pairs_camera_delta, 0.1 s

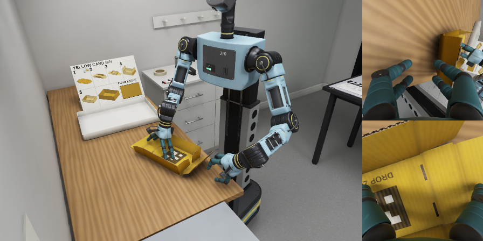R -107 148 1252, -22 91 35, -53 -41 74, 112, tips 19 -95 113, 19 94 113, -19 94 113, -19 -95 112. L 141 206 1038, -51 40 76, -56 -83 6, 40, tips 19 28 131, 19 -28 131, -19 -28 131, -19 28 131. Base. Camera 753, -4 -86 -50

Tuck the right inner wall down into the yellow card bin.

R: position x=+1 y=+8 z=+3 rotation rx=-0.3 ry=-0.3 rz=+0.2 thumb thumb_x=+0 thumb_y=+1 thumb_z=+0 index index_x=+0 index_y=+1 index_z=-1 middle middle_x=+0 middle_y=-10 middle_z=+8 ring ring_x=+0 ring_y=+6 ring_z=+5 | L: position x=+0 y=+1 z=+0 rotation rx=-0.1 ry=+0.0 rz=-0.2 grip=+1 thumb thumb_x=+0 thumb_y=+0 thumb_z=+0 index index_x=+0 index_y=+0 index_z=+0 middle middle_x=+0 middle_y=+0 middle_z=+0 ring ring_x=+0 ring_y=+0 ring_z=+0 | base forward=+0 left=+0 turn_left=+0.0
